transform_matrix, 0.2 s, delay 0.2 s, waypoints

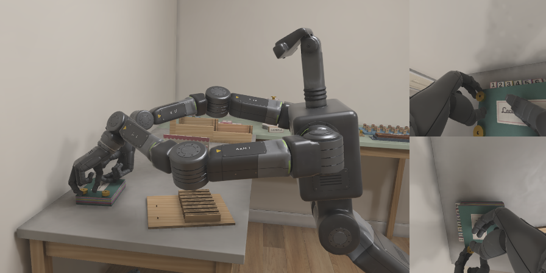R 720 73 67, 54 78 -32, -19 -27 -95, 13, tips 15 33 124, 23 61 125, 7 61 125, -10 40 66, -21 39 60. L 724 161 47, 1 1 -100, -84 -55 -1, 29, tips 15 -27 124, 23 -74 126, 6 -68 126, -10 -40 66, -22 -39 59. Base. Camera 213 1142 477, 15 -96 -23, -99 -17 4
right matrix: 0.821 -0.186 0.540 0.720 -0.571 -0.267 0.777 0.073 -0.001 -0.946 -0.325 0.067; gripper: 0.013; thumb: 0.015 0.033 0.124; index: 0.023 0.061 0.125; middle: 0.007 0.061 0.125; ring: -0.010 0.040 0.066; little: -0.021 0.039 0.060
left matrix: 0.548 -0.837 0.006 0.724 -0.837 -0.548 0.005 0.161 -0.001 -0.008 -1.000 0.047; gripper: 0.029; thumb: 0.015 -0.027 0.124; index: 0.023 -0.074 0.126; middle: 0.006 -0.068 0.126; ring: -0.010 -0.040 0.066; little: -0.022 -0.039 0.059
base: 0.000 0.000 0.000

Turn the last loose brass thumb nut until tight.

right matrix: 0.826 -0.175 0.536 0.720 -0.564 -0.261 0.783 0.072 0.003 -0.949 -0.314 0.054; gripper: 0.021; thumb: 0.015 0.032 0.124; middle: 0.007 0.076 0.127; ring: -0.010 0.040 0.065; little: -0.021 0.039 0.059
left matrix: 0.538 -0.843 -0.002 0.748 -0.843 -0.538 0.003 0.158 -0.003 0.001 -1.000 0.045; gripper: 0.025; thumb: 0.015 -0.026 0.124; index: 0.024 -0.066 0.125; middle: 0.006 -0.066 0.125; ring: -0.010 -0.040 0.065; little: -0.021 -0.039 0.059
base: 0.000 0.000 -0.001
